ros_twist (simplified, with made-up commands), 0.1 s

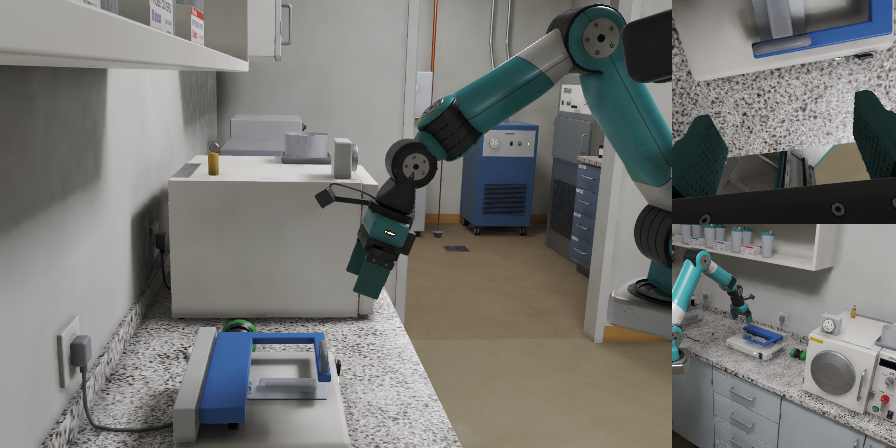R 581 269 246, 24 24 -94, 71 -71 0, 94. Camera -24 1055 547, 63 -75 -22, -76 -65 2

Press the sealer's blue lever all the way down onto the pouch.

finished: true
